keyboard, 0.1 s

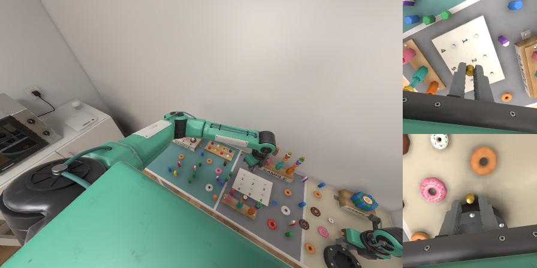R 617 755 31, 0 100 1, 89 0 -46, 27. L 257 629 333, 1 100 1, 90 -2 44, 13. Base. Camera 790, 0 75 67, 100 0 0

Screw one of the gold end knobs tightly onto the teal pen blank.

L> a10 r7 s20 q1 x6
